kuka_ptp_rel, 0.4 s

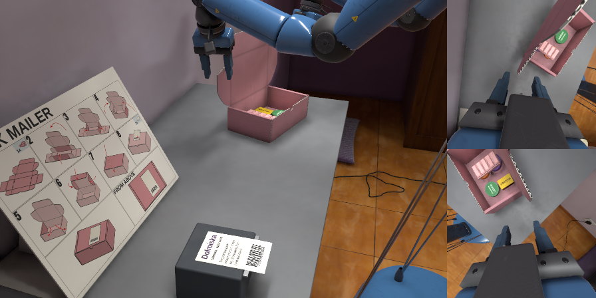R joints 7 31 76 21 -103 -73, 626 -208 175, 8 34 -94, 95 -32 -3, 50. L joints 3 36 71 19 -103 -65, 653 176 195, 8 -31 -95, -92 -39 5, 49. Torso joints 739. Base. Camera -31 1074 575, 52 -71 -47, -80 -60 1

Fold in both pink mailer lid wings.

R: PTP_REL {A1 -2.55, A2 9.74, A3 -11.46, A4 1.52, A5 -2.14, A6 -11.79}
L: PTP_REL {A1 0.80, A2 4.46, A3 -5.35, A4 3.18, A5 -2.74, A6 -14.85}
